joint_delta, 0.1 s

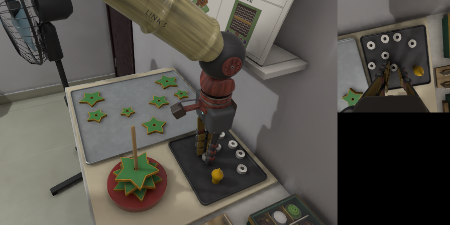R joints 8 44 19 63 0 50 0, 780 -109 39, 6 -1 -100, -15 -99 0, 22. Torso joints 233. Camera 518 -402 497, 34 68 -65, 91 -41 4

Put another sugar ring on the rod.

R500500500500500501500495
